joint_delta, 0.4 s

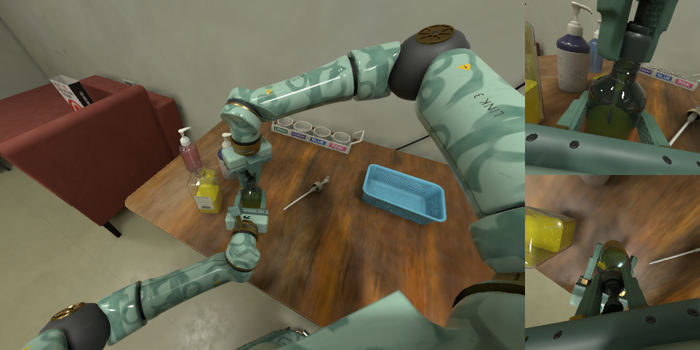R joints 113 25 -115 98 -104 83 -145, 501 -111 151, 0 0 -100, 16 -99 0, 29. L joints 49 7 -90 88 -27 -69 -68, 511 -118 72, 90 -42 -13, -43 -90 -1, 62. Torso joints 272. Base. Head -20 48. Camera 167 -27 555, 63 -23 -74, -34 -94 0

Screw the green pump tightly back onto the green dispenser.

R494494501494504499501495 L502499501500507500494495 E501500
